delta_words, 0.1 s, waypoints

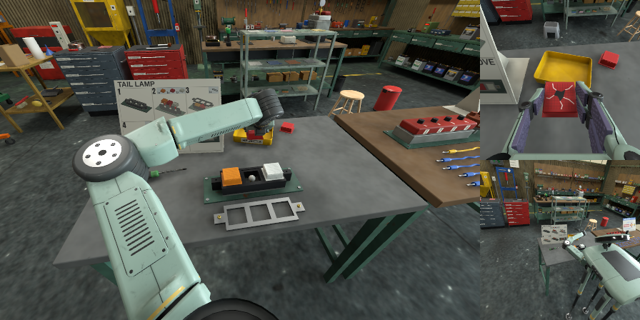R 58 372 630, -5 69 72, 100 0 6, 53. Base. Head -7 40. Camera 496, 0 64 76, 100 0 0

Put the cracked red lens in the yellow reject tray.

R right 2 down 3 away 32 tipaway 1 close 5 B500500500
